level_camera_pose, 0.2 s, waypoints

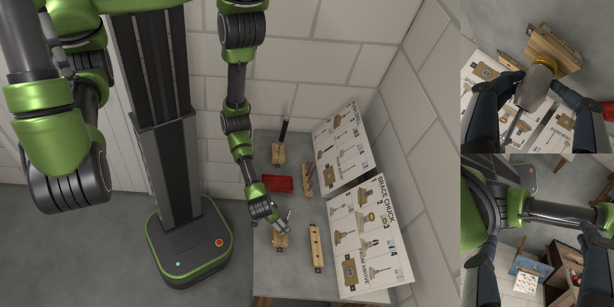R -311 329 496, 0 100 0, 49 0 -87, 126, tips 0 -75 146, 12 74 147, -12 74 147. L 259 1136 553, 60 79 -13, -30 38 88, 39, tips 0 28 144, 12 -26 146, -12 -31 147. Camera 2034, 3 78 63, 100 -4 0
R422582374500600500549500413126t500500500i500500500m500500500 L565784388560579487470538588039t500500500i500500500m500500500

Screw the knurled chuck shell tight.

L565784389541578453529538588025t500477493i500518495m500522494
